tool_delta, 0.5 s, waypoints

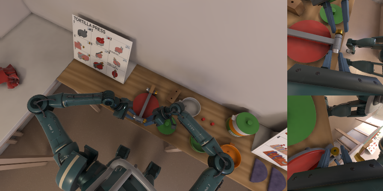R 37 860 177, -69 70 -18, -32 -53 -78, 34. L -50 861 211, 53 82 -23, -39 0 -92, 21. Base. Camera 923, 2 93 37, 100 -2 0

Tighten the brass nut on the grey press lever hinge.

R494510465499528491500 L500500500500500500479 B500500500
